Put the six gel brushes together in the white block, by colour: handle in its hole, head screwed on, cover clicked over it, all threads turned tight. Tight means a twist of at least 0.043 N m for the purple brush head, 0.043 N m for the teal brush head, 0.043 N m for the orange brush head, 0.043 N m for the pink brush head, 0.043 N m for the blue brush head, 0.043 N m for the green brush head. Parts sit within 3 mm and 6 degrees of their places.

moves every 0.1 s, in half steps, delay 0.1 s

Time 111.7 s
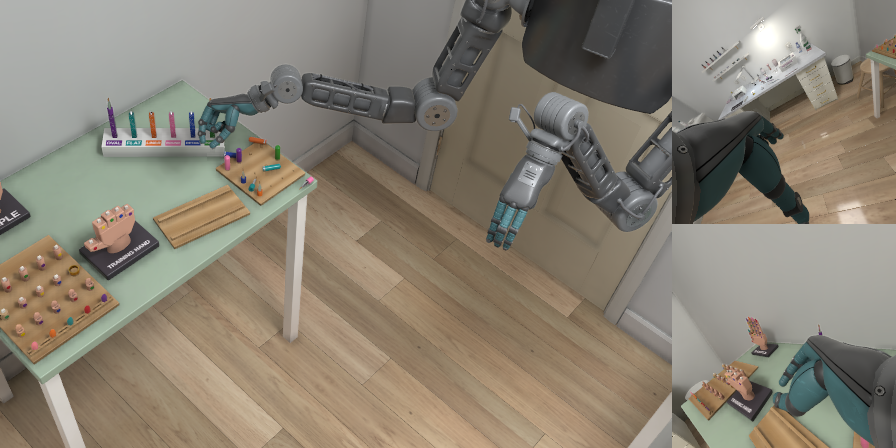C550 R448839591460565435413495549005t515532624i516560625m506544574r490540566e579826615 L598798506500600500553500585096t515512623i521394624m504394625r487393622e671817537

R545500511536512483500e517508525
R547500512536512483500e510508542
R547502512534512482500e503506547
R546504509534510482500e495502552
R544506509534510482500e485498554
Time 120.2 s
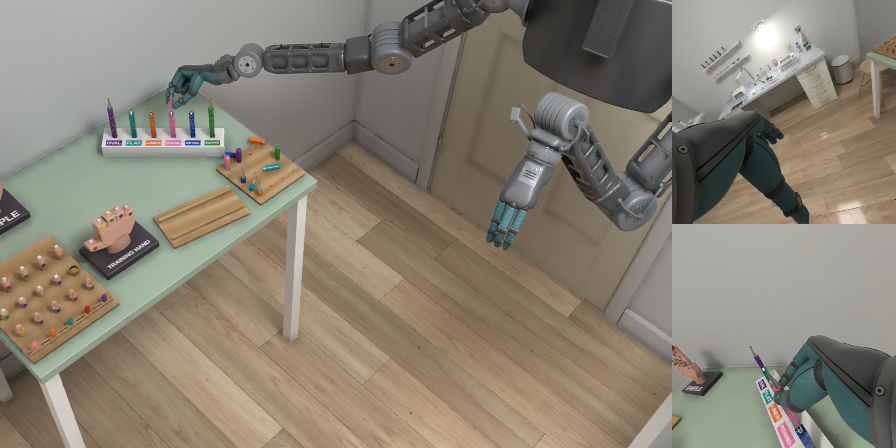C550 R419856642445559440426500567001t515535624i516558625m507545563r490543556e552810647 L598798506500600500553500585096t515512623i521394624m504394625r487393622e671817537

R501502498500500500500m500499502r500499502
R500502500m500499502r500499502
hold
hold
R500500500
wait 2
R499500497
hold
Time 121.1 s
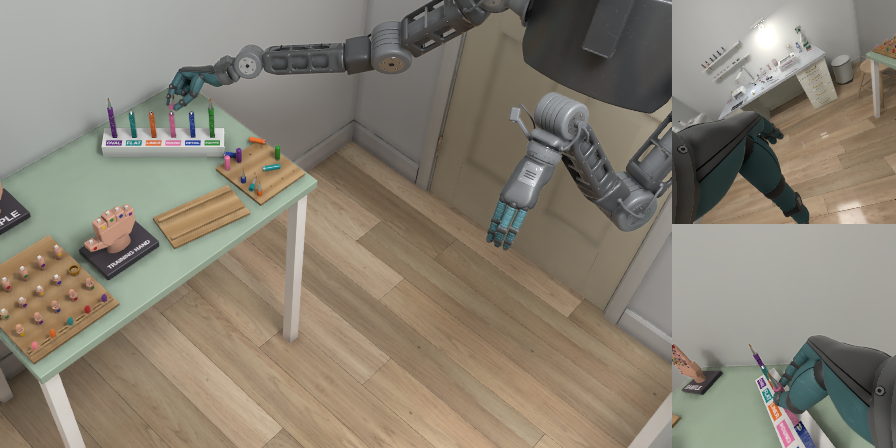C550 R419857642445559440426500567002t515534624i516558625m507544565r490542558e552810647 L598798506500600500553500585096t515512623i521394624m504394625r487393622e671817537

hold
R500500500
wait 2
R498502499498500499500
R498504499
R498506499
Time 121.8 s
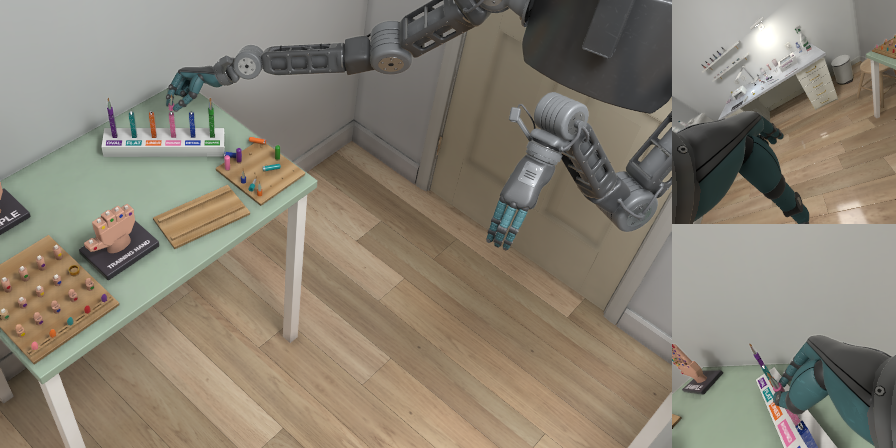C550 R419857641446559440426501567002t515534624i516558625m507544565r490542558e551810647 L598798506500600500553500585096t515512623i521394624m504394625r487393622e671817537

R500506500
R500506500
R500506500
R500504500
R500504500
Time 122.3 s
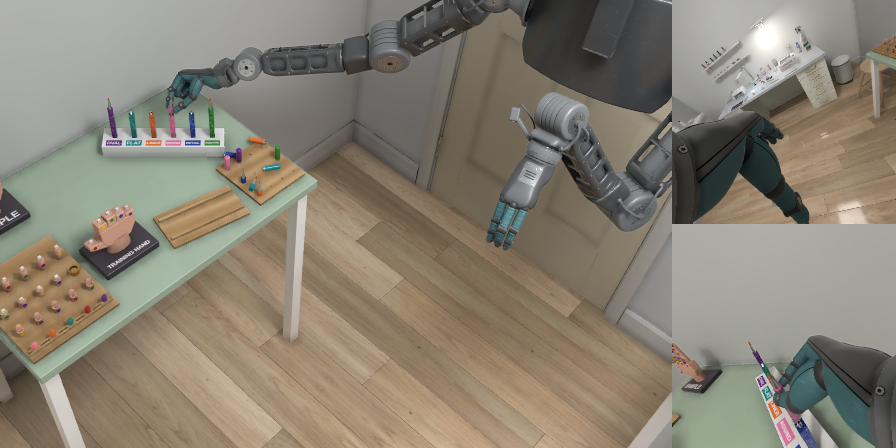C550 R419859641446559440426501567002t515534624i516558625m507544565r490542558e551809647 L598798506500600500553500585096t515512623i521394624m504394625r487393622e671817537

R500504500
hold
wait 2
R500502500
R500504500
hold
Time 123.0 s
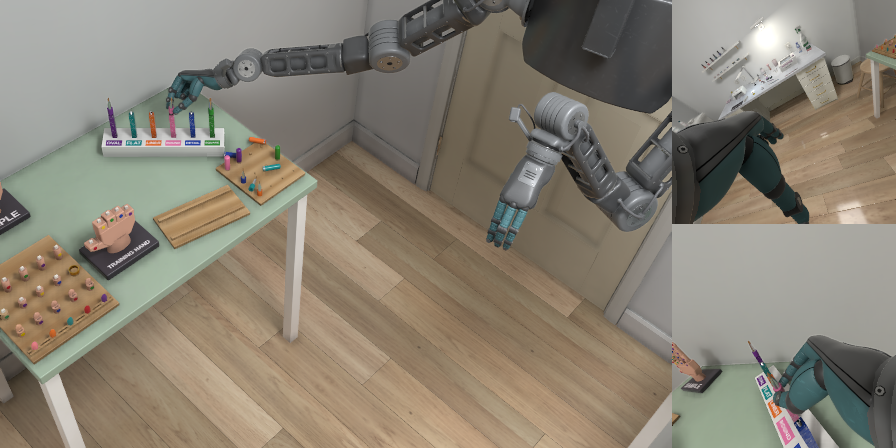C550 R419859641446559440426501567002t515534624i516558625m507544565r490542558e550809647 L598798506500600500553500585096t515512623i521394624m504394625r487393622e671817537

hold
hold
Rt500504499i500496499
R500500500499502502500t500501500i500499500
R500498500t500498500i500502500
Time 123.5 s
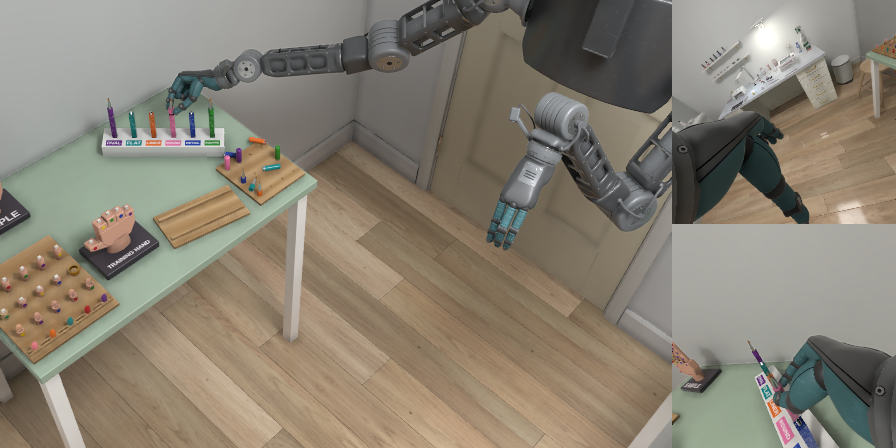C550 R419860641445558440426500567002t515534624i516558625m507544565r490542558e550809647 L598798506500600500553500585096t515512623i521394624m504394625r487393622e671817537

R500496500500498500500t500496500i500503500
R500486500t500495500i499504500
R499476502t500497500i499504500
R500462500i499503500m500500502r500499503
R500452500i500502500r500499505
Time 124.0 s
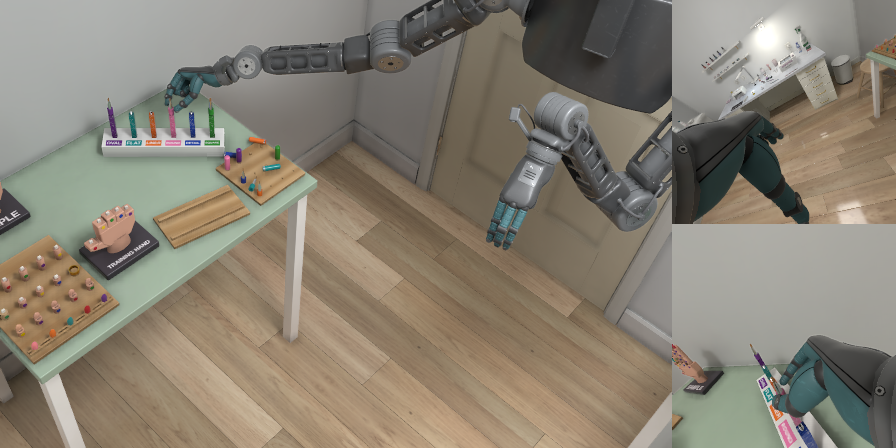C550 R419856641446558440426500567009t515530624i515563626m507544565r490542558e551809647 L598798506500600500553500585096t515512623i521394624m504394625r487393622e671817537

R500452500t500499500m500497505r500499505
R500462500m500498505r500499505
R500480500
R500494500
Rm500501502
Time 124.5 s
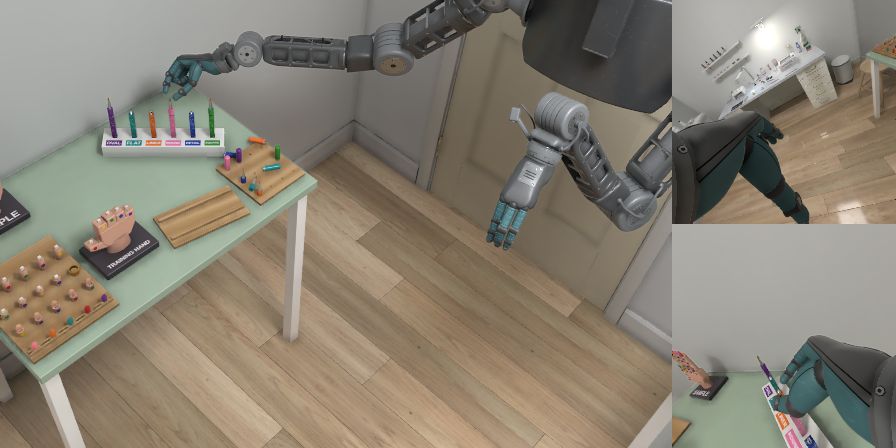C550 R419847641446558440426500567010t515529624i515565626m507542572r490540566e554811647 L598798506500600500553500585096t515512623i521394624m504394625r487393622e671817537

hold
Ri500501500m499502503
Rt500496501i500506501m499501506
Rt499483503i500520502m499505522
Rt500469502i502530501m498525543
Rt500465498i506532498m498548544
Rt501474496i506523496m499558529
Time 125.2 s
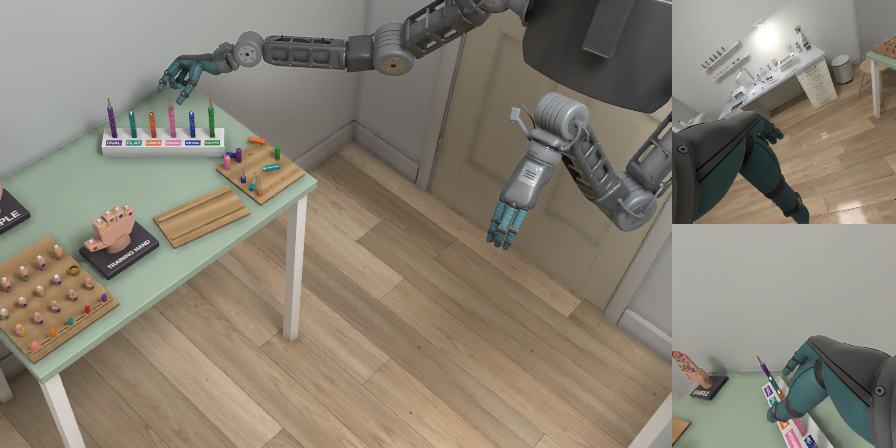C550 R419847641446558440426500567050t515507627i516589628m504554607r490540566e554811647 L598798506500600500553500585096t515512623i521394624m504394625r487393622e671817537

Ri506512497m503539509
Ri504504499m503521501
Rm502507500
R502498496t500505501i501494501m500493500
R514488484507504494500t500511501i500488501m500488500
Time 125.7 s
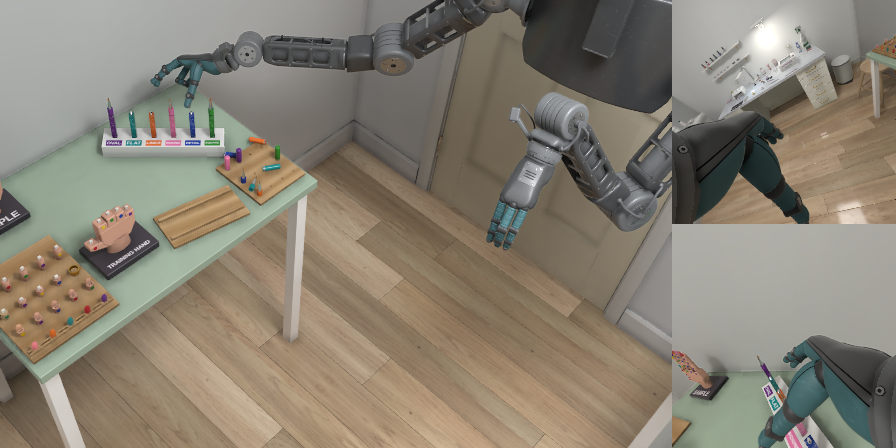C550 R419847641446558440426500567096t515488623i524605624m507606625r490540566e553811647 L598798506500600500553500585096t515512623i521394624m504394625r487393622e671817537

R529478473513508486500t500515501i500487501
R546474461520512480500t500513500i500489500m500488500e533532460
R554478456524514476500t499512500i500489500m500488500e532530457
R558486451525514474500t499513500i500490500m500488500e526526455
R557494449523516473500t500513500i500490500m500488500e519518456
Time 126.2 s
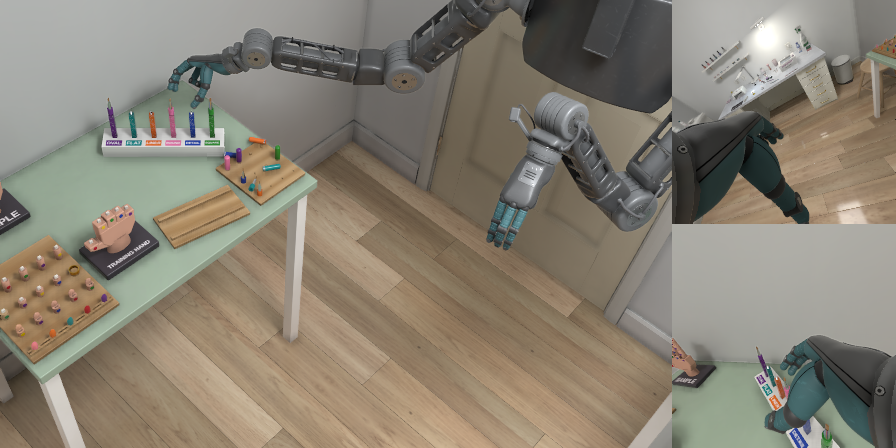C550 R429843634451574454432501574064t515507624i524586626m506586625r490540566e560817639 L598798506500600500553500585096t515512623i521394624m504394625r487393622e671817537

R560500448524516471500t500511500i500489500m500488500
R560506448524514471500t500510500i500488500m500488500
R560514448522514470500t500509500i500487500m500488500
R558522447520514469500t500509500i500494500m500495500
R558532447519514467500t500505500i500493500m500495500
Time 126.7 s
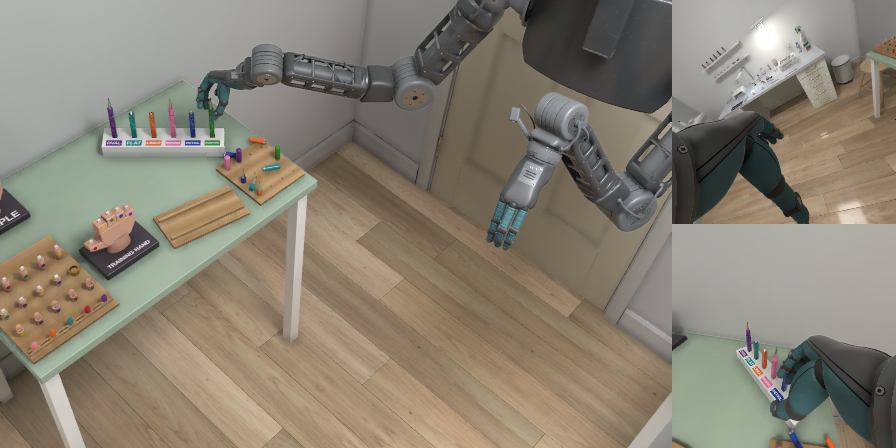C550 R445845622467591477444500583030t515523624i524569626m506568626r490540566e564821628 L598798506500600500553500585096t515512623i521394624m504394625r487393622e671817537

R557540449519514467500t500503500m500497500
R557558451518514469500t500500499i500497500m500499500
R552572455517512470500t501506499i500496499m500497499r500500499
R545584463513510475500t500503500i500500499m500499500r500500501
R532584472509508480500t500504499i500498499m500497499r500501500
